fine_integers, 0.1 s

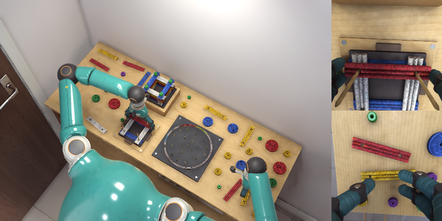R 371 -390 85, 1 0 -100, 99 15 1, 32, tips 0 -25 146, 12 24 147, -12 24 147. L 405 160 45, -1 1 -100, 0 -100 -1, 115, tips 0 67 146, 12 -65 147, -12 -65 147. Base. Camera -188 -398 1612, 39 27 -88, 54 -84 -2
37074,-38960,8456,20480,23774,135,3180,0,-2499,14574,1151,2403,14672,-1151,2381,14659,40500,16014,4525,-31358,-16,102,11473,0,6711,14569,1151,-6484,14687,-1152,-6460,14662,0,0,0

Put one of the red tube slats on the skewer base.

37070,-38984,8466,20481,23774,136,3192,0,-2509,14572,1151,2344,14662,-1151,2335,14648,40499,16016,4825,-31344,-16,101,10071,0,6511,14669,1152,-6284,14787,-1152,-6260,14762,0,-3,0
